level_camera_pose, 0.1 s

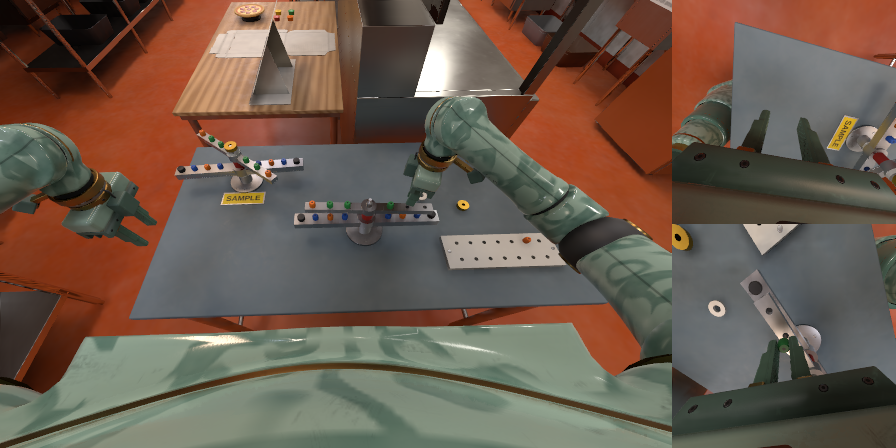R 187 457 348, -6 100 0, -32 -1 -95, 15. L -404 428 238, 2 100 0, -4 0 100, 39. Base. Camera 616, 0 86 51, 100 0 0
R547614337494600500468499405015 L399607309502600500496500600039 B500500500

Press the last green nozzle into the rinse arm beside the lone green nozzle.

R546616336494600500468499405000
